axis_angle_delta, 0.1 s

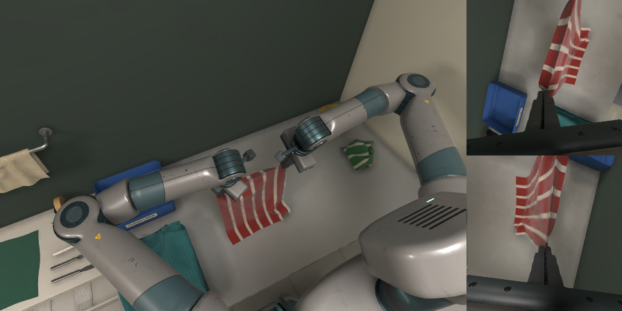R 523 -125 328, 33 -1 -95, 95 0 33, 2. L 523 116 327, 33 1 -95, -85 -43 -30, 2. Base. Camera 73 249 1119, 56 -23 -79, -42 -91 -4

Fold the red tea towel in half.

right position: 3.1 -0.2 -2.3; rotation: -0.01 -1.00 0.01 1.4; gripper: 0.0
left position: 3.0 0.3 -2.3; rotation: 0.01 -0.75 0.66 1.9; gripper: 0.0
base: 0.0 0.0 0.0
